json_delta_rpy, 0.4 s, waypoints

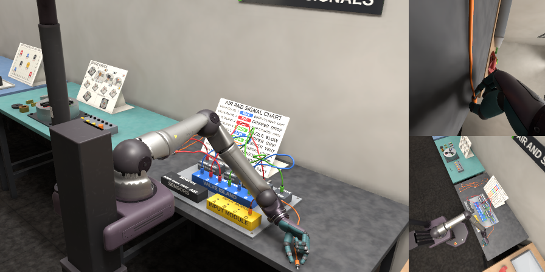R 441 -370 811, -68 -45 -58, 55 -83 0, 9, tips 15 30 124, 15 64 126, 6 43 74, -10 40 66, -22 39 60. Base. Camera -574 -838 1726, 69 61 -40, 67 -74 2

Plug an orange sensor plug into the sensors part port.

{"arm": {"position": {"x": -5.6, "y": -4.3, "z": -0.5}, "grip": 0.09, "thumb": {"thumb_x": 0.3, "thumb_y": -0.8, "thumb_z": 0.4}, "index": {"index_x": 0.0, "index_y": -1.0, "index_z": 0.0}, "middle": {"middle_x": -0.3, "middle_y": 0.3, "middle_z": -0.5}, "ring": {"ring_x": -0.1, "ring_y": 0.1, "ring_z": -0.1}, "little": {"little_x": 0.4, "little_y": -0.7, "little_z": -0.5}}, "base": {"forward": 0.1, "left": 0.2, "turn_left": 0.0}}
